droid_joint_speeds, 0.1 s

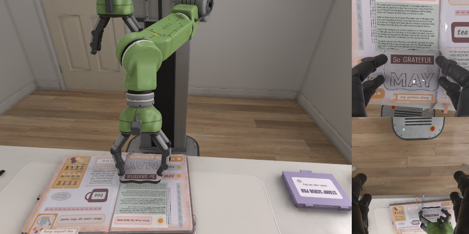R joints -28 -58 83 87 120 148 58, 308 -74 979, 0 0 -100, 0 100 0, 126, tips 18 -74 147, 18 74 147, -18 74 147, -18 -74 147. L joints -22 9 30 44 14 -79 141, 580 30 783, 30 2 -95, 7 -100 0, 72, tips 18 45 148, 18 -43 147, -18 -50 147, -18 54 146. Torso joints 785. Camera 936 123 1165, -83 -4 -55, -6 100 2

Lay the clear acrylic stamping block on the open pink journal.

[-0.01, 0.00, 0.01, 0.00, -0.01, 0.01, 0.00, 0.00, 0.000, 0.000, 0.000, 0.000, 0.000, 0.000, 0.000, 0.000, 0.000, 0.000, 0.000, 0.000, 0.01, -0.01, 0.06, 0.01, 0.06, -0.11, 0.01, 0.54, 0.000, 0.000, 0.000, 0.000, 0.000, 0.000, 0.000, 0.000, 0.000, 0.000, 0.000, 0.000, -0.001]
